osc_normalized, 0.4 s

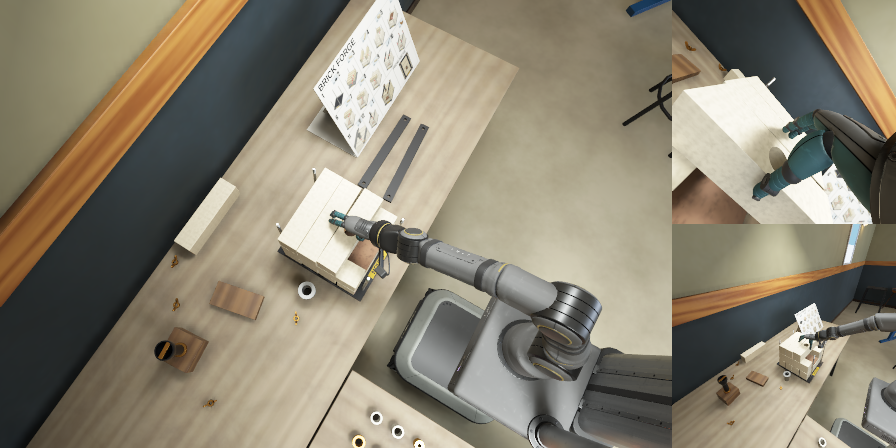R 604 -18 210, 29 -5 -96, 96 0 29, 79, tips 12 -6 105, 18 85 105, 3 86 105. Base. Camera 489 235 1243, 14 -23 -96, -86 -51 0

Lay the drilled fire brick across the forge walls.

[-0.009, 0.000, 0.063, 0.000, 0.000, 0.000, -0.94, 0.007, 0.000, 0.001, 0.000, 0.000, 0.000, 0.000, 0.000, 0.000, 0.000, 0.000, 0.000]
